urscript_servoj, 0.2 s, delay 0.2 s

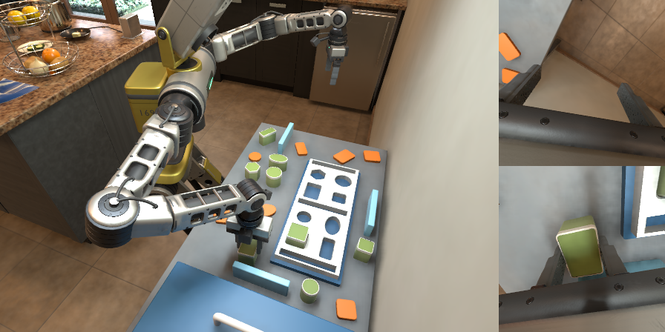R joints 78 102 -99 134 -103 74 -41, 245 -380 41, -1 0 -100, 96 -26 -1, 45. L joints 97 41 -80 71 91 -106 31, 534 275 231, 0 0 -100, 0 100 0, 110. Torso joints 355. Base. Camera 266 -842 767, -3 74 -68, 100 4 0
servoj([1.3629, 1.7799, -1.7253, 2.3474, -1.7947, 1.2945, -0.7086]) # right
rq_move(150) # right
servoj([1.6993, 0.7092, -1.4014, 1.2396, 1.5825, -1.8418, 0.5419]) # left
rq_move(0) # left
set_torso([0.355])
set_base([0.000, 0.000, 0.0000])

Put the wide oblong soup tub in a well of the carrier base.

servoj([1.4165, 1.5712, -1.6111, 2.3790, -1.7099, 1.4414, -0.4687]) # right
rq_move(173) # right
servoj([1.6990, 0.7089, -1.4016, 1.2385, 1.5824, -1.8414, 0.5409]) # left
set_base([0.000, 0.000, -0.0002])
